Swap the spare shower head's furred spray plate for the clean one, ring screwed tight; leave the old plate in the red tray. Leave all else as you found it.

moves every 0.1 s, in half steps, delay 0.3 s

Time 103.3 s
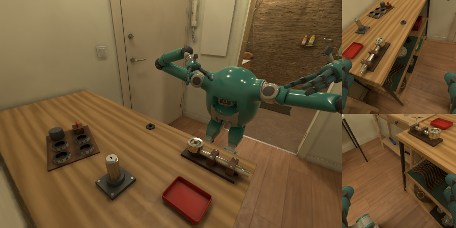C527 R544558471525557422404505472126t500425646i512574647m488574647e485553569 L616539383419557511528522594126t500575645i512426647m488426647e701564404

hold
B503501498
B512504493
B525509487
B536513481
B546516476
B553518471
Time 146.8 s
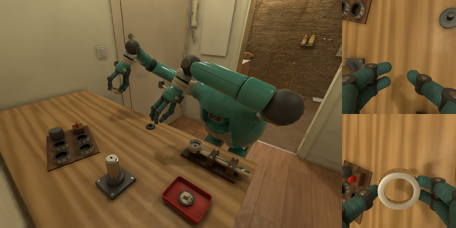C527 R428568453456588483550540577051t500464645i512533646m488533646e470548529 L490575385451587492559539571022t500520646i512481646m488481646e571539340

L473526564505502464500
L478528550503500465500
L481530540500500464500
L483534533499500466500
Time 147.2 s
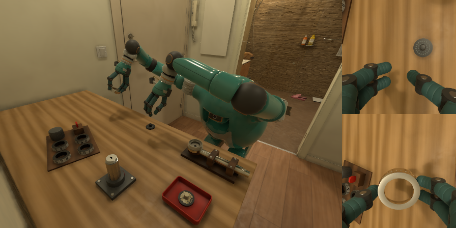C527 R428568453456588483550540577051t500464645i512533646m488533646e470548529 L482577405465594499565525572022t500520646i512481646m488481646e555539356

L485534529499500473500
L489532521499500483500
L494520512
hold
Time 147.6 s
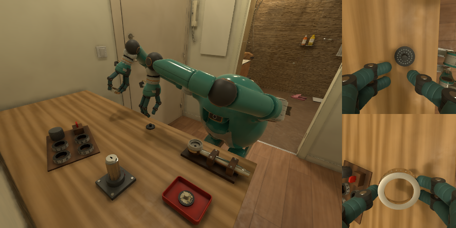C527 R428568453456588483550540577051t500464645i512533646m488533646e470548529 L478585415492600500569505572022t500520646i512481646m488481646e543542374

hold
L503518498t500498499i500502500m500502500
L505538496t500496499
L504544495t500498500
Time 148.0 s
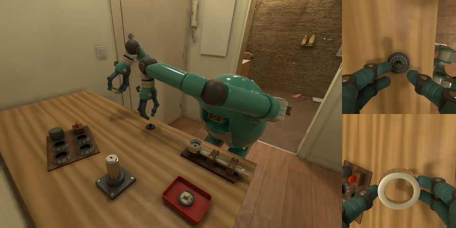C527 R428568453456588483550540577051t500464645i512533646m488533646e470548529 L477589418500600500570500572022t500520646i512481646m488481646e540544380

L504540495t500497500
L502530499t500501500
L501520502t500501500
L501510502
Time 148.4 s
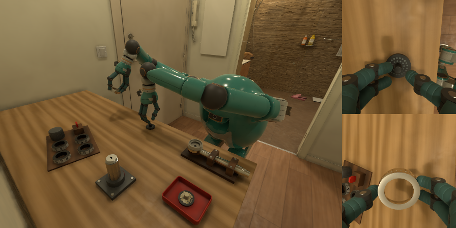C527 R428568453456588483550540577051t500464645i512533646m488533646e470548529 L478594417500600500570500572018t500518645i512483646m488482646e540547377

L500504500
hold
Lt500496500i500503500m500503500
Li500504500m500504500
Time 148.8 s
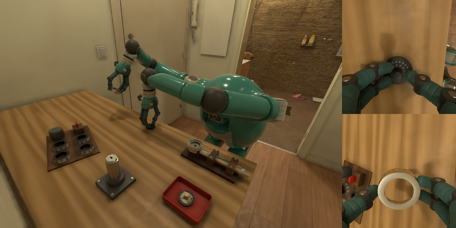C527 R428568453456588483550540577051t500464645i512533646m488533646e470548529 L478600417500600500570500572018t500518645i512483646m488483646e539550376

Lt500496500i500504500m500504500
Lt500496500i500504500m500504500
Lt500496500i500504500m500504500
Lt500496500i500504500m500504500
Lt500498500i500505500m500504500
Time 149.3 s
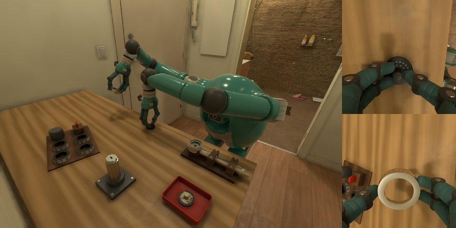C527 R428568453456588483550540577051t500464645i512533646m488533646e470548529 L478600417500600500570500572011t500514645i512486646m488486646e539550376

Li500501500m500501500
Lt500496498i500502499m500502499
Lt500494497i500503498m500503498
L500498500t500493497i500505498m500504498
L500482500t500494498
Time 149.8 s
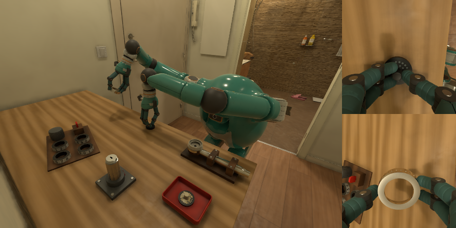C527 R428568453456588483550540577051t500464645i512533646m488533646e470548529 L478600417500600500570500572005t500512646i512490647m488489647e539550376

L500464500
L500454500m500504499
L500456500t500495498
L500474500
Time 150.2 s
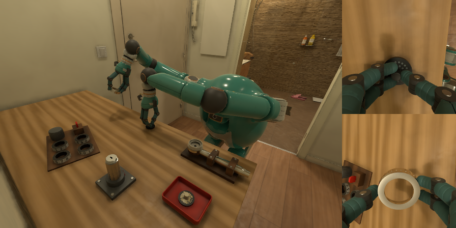C527 R428568453456588483550540577051t500464645i512533646m488533646e470548529 L478599417500600500570500572003t500510645i512490646m488489646e540549376

hold
hold
L510484490500500510500
L521470481500500523500
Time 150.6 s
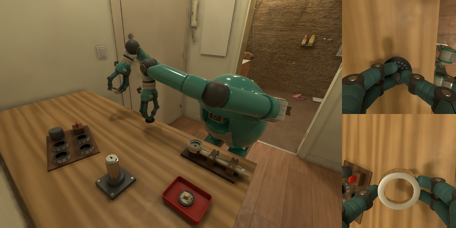C527 R428568453456588483550540577051t500464645i512533646m488533646e470548529 L478590417500600500570500572003t500510645i512490646m488489646e540545378

L528464474500500530500e545472425
L529466472503500533500e551476423
L534464472501500534500e560476424
L537466466500500533500e562480430
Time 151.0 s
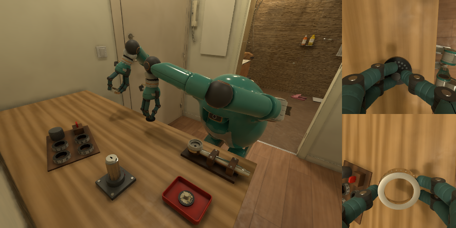C527 R428568453456588483550540577051t500464645i512533646m488533646e470548529 L480587415491600500569506572003t500510645i512490646m488489646e544543371

L547464456497500532500e569486429
L558468445495498526500
L564474438494498515500
L566484434492498503500
